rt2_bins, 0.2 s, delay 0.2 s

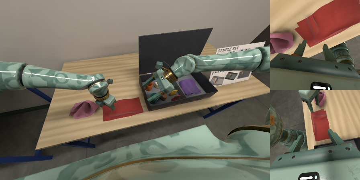R 362 -145 213, 1 71 -70, 100 -2 -1, 85. L 383 80 109, 0 0 -100, -70 -71 0, 57. Base. Head -14 55. Camera 122 -18 606, 56 -14 -82, -24 -97 0

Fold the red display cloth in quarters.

0 132 131 135 152 128 128 58 133 117 123 128 127 156 123 128 128 128 128 128
